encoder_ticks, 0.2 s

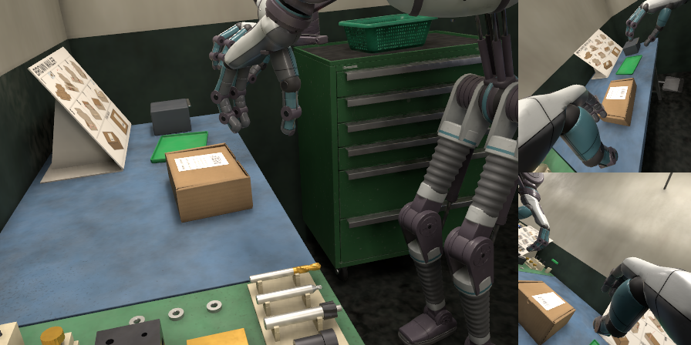R joints 82 57 -93 134 -21 -68 94, 649 -107 1054, 70 13 -71, 69 14 71, 55, tips 21 20 153, 30 96 154, 6 96 154. L joints 90 57 -74 93 98 -59 -28, 746 264 1039, 0 0 -100, -52 85 0, 69, tips 22 -13 153, 30 -102 154, 6 -103 155. Torso joints 516. Base. Camera 1034 920 1243, -36 -85 -38, -91 41 -9
2984,2698,995,3575,1806,1279,3117,55,21,20,153,30,96,154,6,96,154,3077,2700,1210,3111,3158,1379,1726,69,22,-13,153,30,-102,154,6,-103,155,516,0,0,2048

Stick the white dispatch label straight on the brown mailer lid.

done
